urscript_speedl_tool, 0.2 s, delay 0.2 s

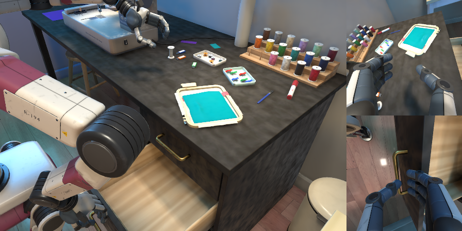R -250 750 441, 26 94 22, 71 -34 61, 12, tips 0 -15 145, 23 14 147, 0 14 147, -23 14 146. L -56 351 944, 73 57 -38, -65 38 -66, 52, tips 0 36 145, 23 -34 147, 0 -34 147, -23 -34 146. Camera 889, 0 61 79, 100 0 0

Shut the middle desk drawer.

speedl(in_tool([0.000, 0.148, 0.060, -0.18, 0.00, 0.01]), a=5) # right
rq_move(231) # right
set_thumb([0.000, 0.000, 0.000]) # right
set_index([0.000, 0.000, 0.000]) # right
set_middle([0.000, 0.000, 0.000]) # right
set_ring([0.000, 0.000, 0.000]) # right
speedl(in_tool([-0.002, -0.001, -0.002, 0.00, 0.00, 0.00]), a=5) # left
rq_move(148) # left
set_thumb([0.000, 0.000, 0.000]) # left
set_index([0.000, 0.000, 0.000]) # left
set_middle([0.000, 0.000, 0.000]) # left
set_ring([0.000, 0.000, 0.000]) # left
